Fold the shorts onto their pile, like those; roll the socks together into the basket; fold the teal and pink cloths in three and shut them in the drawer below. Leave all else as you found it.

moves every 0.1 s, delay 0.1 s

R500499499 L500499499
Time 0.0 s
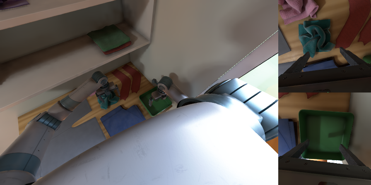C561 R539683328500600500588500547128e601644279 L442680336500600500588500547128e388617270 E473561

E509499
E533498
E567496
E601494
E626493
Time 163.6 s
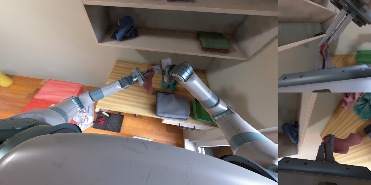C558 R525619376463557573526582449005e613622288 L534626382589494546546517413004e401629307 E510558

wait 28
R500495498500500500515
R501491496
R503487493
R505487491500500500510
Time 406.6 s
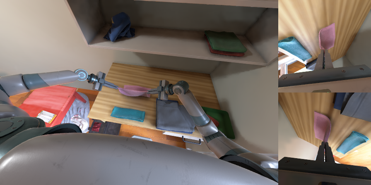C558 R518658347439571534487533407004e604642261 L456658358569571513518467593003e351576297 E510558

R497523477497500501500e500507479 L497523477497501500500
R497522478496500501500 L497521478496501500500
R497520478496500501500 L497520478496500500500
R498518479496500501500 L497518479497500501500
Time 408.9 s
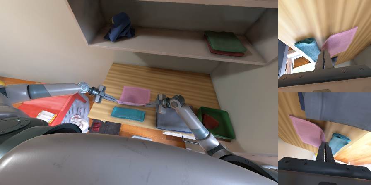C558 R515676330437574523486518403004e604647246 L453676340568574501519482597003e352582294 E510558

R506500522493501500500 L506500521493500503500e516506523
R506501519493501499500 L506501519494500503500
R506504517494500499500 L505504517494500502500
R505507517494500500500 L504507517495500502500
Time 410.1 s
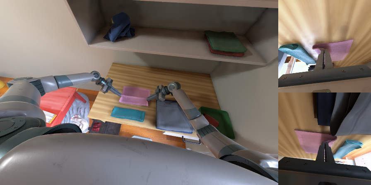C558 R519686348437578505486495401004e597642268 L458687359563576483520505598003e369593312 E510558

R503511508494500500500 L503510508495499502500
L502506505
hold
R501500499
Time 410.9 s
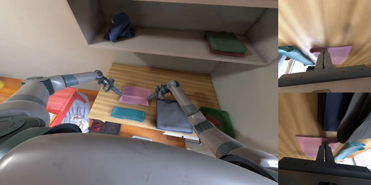C558 R520691352437578500486488402004e595641273 L458691362562576479519512597003e375597316 E510558

hold
R501499500 L501499500
hold
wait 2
R501499500500500500510 L501499500500501500510
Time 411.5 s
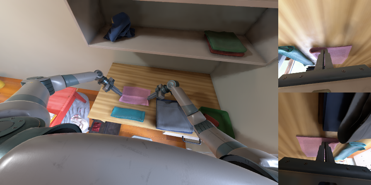C558 R520691352437578500486488402004e595641273 L459691363562576479519512597003e375597316 E510558

R501499501500500500524 L501498500500501500524
R501499502 L501498502
R501499502500499500513 L501498503500500500513
R501499503 L502498503
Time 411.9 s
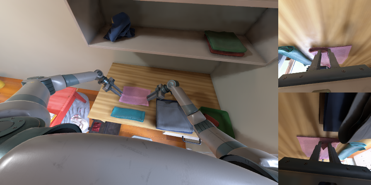C558 R520691353437578500486488402028e595641274 L459691363561576478520512597027e376597317 E510558

R501497504 L502497503
R502493504500500499500 L502493504501500501500
R503487505501501497500 L501487506501500503500
R504480505 L500479507502500504500
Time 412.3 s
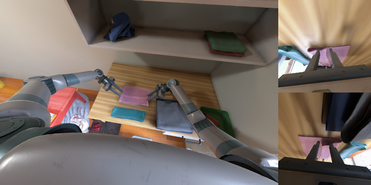C558 R520690354437578499486488402041e594640275 L459690364561576478520512597040e376597317 E510558

R504476506501500497500 L500475507502500504500e496482508
R504476508500500497500e505489516 L499476508502500504500
R504480510500500496500 L501481510502500503500
R504489514501500496500 L504489514502500503500
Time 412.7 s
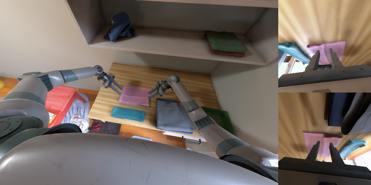C558 R521683357441580500485489402041e596638279 L459683367558579480519511598040e375591319 E510558

R503498518501500497500 L507498517502500504500
R502505523501500497500 L511505521502500504500
R501509528501501497500 L515508525502499505500
R500511530501501496500 L518511528502499504500
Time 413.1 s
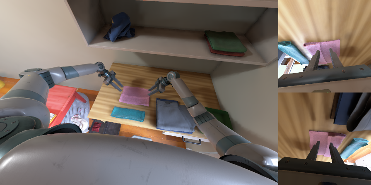C558 R522682364444583501485491402041e593633287 L461682374554582482519509598040e380590325 E510558

R500512531501501496500 L519511528502499504500
R500510528501500496500 L517511525502500504500
R501508523501500496500 L514508521503500505500
R501505514 L509504513
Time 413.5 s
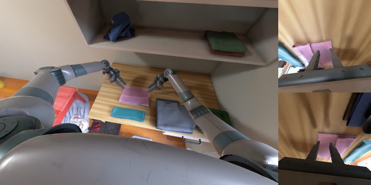C558 R522686374448585501484492402041e587629294 L467686384550585484518508598040e391593331 E510558

L505501505
hold
hold
hold
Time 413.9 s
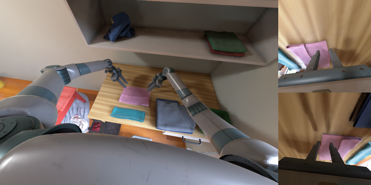C558 R522687377450586502484493402041e586628296 L468687386548586485518507598040e393593332 E510558

hold
hold
R500502500 L501503499
R500506501500501500500 L501506500
R500510502 L502511500
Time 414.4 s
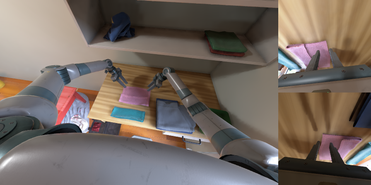C558 R522688377450586502484493402041e586628296 L468687386548586485517507598040e393593332 E510558

R500512502 L502512500500499500500
R500512502 L502512500
R499510501 L502510500
R500506501 L501506500
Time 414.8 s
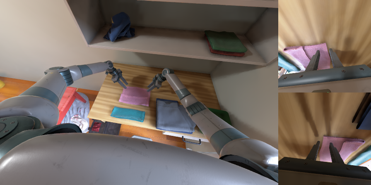C558 R522692378450586502483493402041e584629296 L469692387548586485517507598040e395596332 E510558

hold
R501500499
L501499499
hold
hold
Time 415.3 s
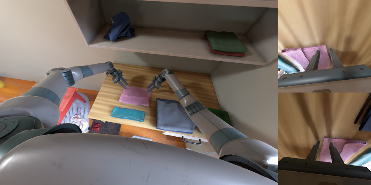C558 R521694379450586502483493402041e583629296 L469694387548586485517507598040e396597332 E510558

hold
R501498498
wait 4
R500500499 L501500498
R500502499
R500503499 L501501498
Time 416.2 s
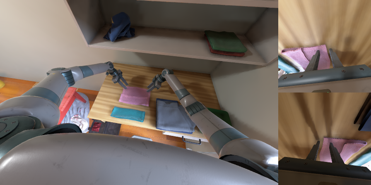C558 R521694379450586502483493402041e583629296 L469694387548586485517507598040e396597331 E510558

R501503498
R501503498 L500500499
R501504498 L501500499
R501504499
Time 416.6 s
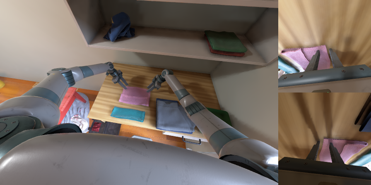C558 R521695379450586502483493402041e583629296 L469694387548586485517507598040e396597332 E510558

R501504498500501500492 L501501499500500500492
R501504497 L500501498
R500503495500500500491 L500500497500500500490
R500503494 L500501495500500500490
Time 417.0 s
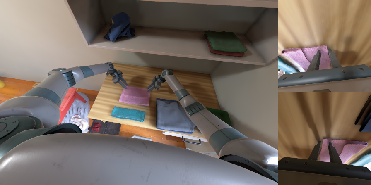C558 R521695379449586503482493402033e583629296 L469695387549586485517507598033e397598332 E510558

R500503494500500499490 L500501494500500500493
R500503493 L499501493
R500503493500500500494 L499501493500500501490
R500503492 L499502494500500501493
